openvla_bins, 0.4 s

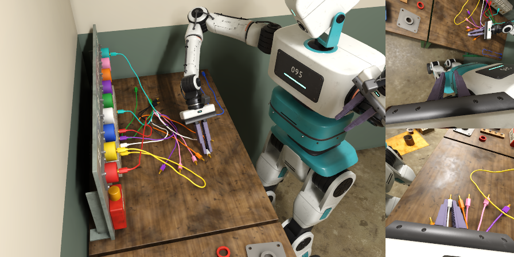R 54 82 1338, 24 96 14, -91 27 -31, 13. L 422 -20 963, -23 47 85, -48 -82 32, 28. Base. Camera 953, 0 -76 -65

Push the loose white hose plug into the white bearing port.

128 118 119 128 128 128 0 128 128 128 128 128 128 57 128 128 128
